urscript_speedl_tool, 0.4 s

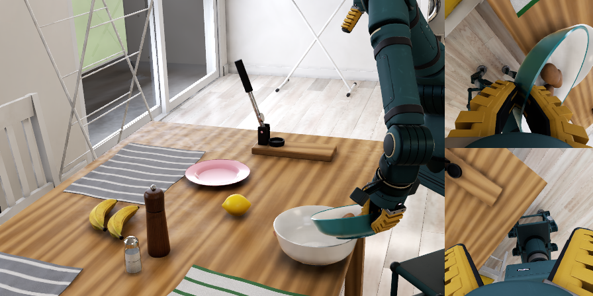R 427 366 1895, 0 100 0, 91 0 41, 87. L 280 577 1056, -16 93 34, -38 -38 84, 4. Camera 770, -1 37 93, 100 4 0

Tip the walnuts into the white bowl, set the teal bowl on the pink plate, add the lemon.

speedl(in_tool([0.000, 0.000, 0.000, 0.00, 0.00, 0.00]), a=5) # right
rq_move(1) # right
speedl(in_tool([-0.001, 0.038, -0.008, 0.33, 0.00, 0.00]), a=5) # left
rq_move(255) # left
